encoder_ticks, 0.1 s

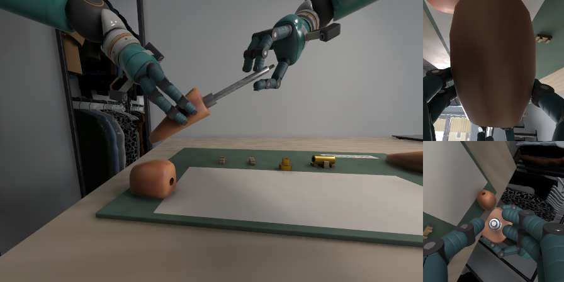R joints 141 68 -108 84 -15 78 75, 495 -85 213, -39 65 -65, -53 43 74, 21, tips 0 -20 145, 12 18 146, -12 18 147. L joints 128 76 -94 110 -42 44 39, 494 44 144, -2 -72 -70, 100 -3 0, 75, tips 0 47 145, 12 -46 146, -12 -43 146. Torso joints 346. Base. Head 0 10. Camera 183 0 144, 98 0 -18, 0 -100 0
3648,2819,821,3006,1880,2936,2904,21,0,-20,145,12,18,146,-12,18,147,3505,2912,974,3296,1572,2544,2492,75,0,47,145,12,-46,146,-12,-43,146,346,0,0,2048,2048,2163

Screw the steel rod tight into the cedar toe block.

3702,2854,842,3103,1737,2856,2754,21,0,-19,145,12,18,146,-12,18,147,3505,2913,975,3297,1573,2544,2492,60,0,1,131,12,-8,137,-12,-5,136,346,0,0,2048,2047,2163
